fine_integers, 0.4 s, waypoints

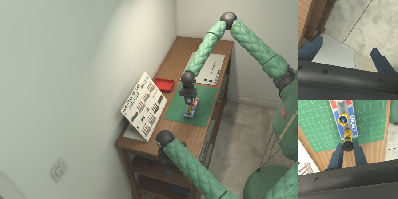R 674 -289 137, 0 0 -100, -95 33 0, 24. L 821 258 230, 0 0 -100, 0 100 0, 110. Base. Camera 756 1018 1395, 10 -73 -67, -99 -3 -12
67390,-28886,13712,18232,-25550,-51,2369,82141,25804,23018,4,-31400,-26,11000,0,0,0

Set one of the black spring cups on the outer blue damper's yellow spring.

67465,-28910,11860,18240,-25569,-49,23,82134,25799,23022,3,-31411,-23,11000,-5,-4,-7
